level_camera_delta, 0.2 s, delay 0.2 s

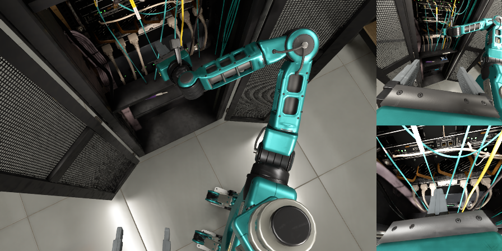R -88 861 478, -46 43 78, 86 -2 51, 0. L -99 724 -60, 1 40 92, 100 2 -2, 94. Camera 928, 0 97 26, 100 0 0

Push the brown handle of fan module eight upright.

R490513514500508502500 L500500500
